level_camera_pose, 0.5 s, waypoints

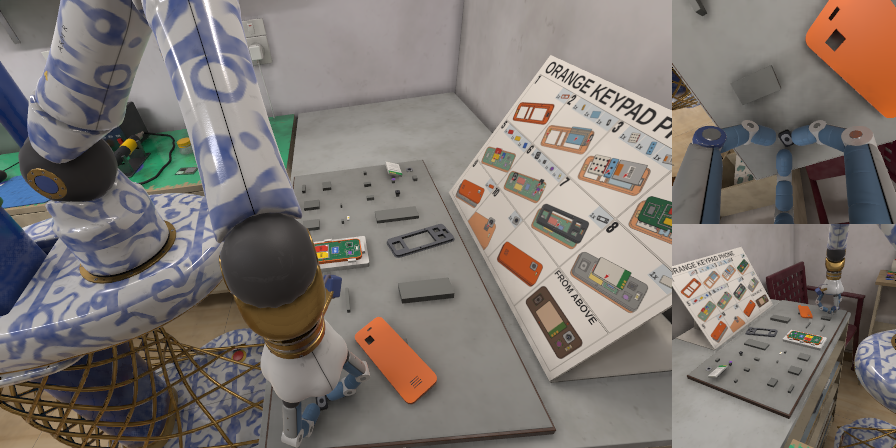R -76 434 191, 0 100 1, 64 1 -77, 20, tips 0 -18 132, 16 9 133, -15 9 132. Base. Camera 453, -8 63 77, 99 12 0
R481608298500600501564501423020t500500500i500500500m500500500 B500500500

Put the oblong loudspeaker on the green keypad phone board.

R481609297500600501565500424020i500501499
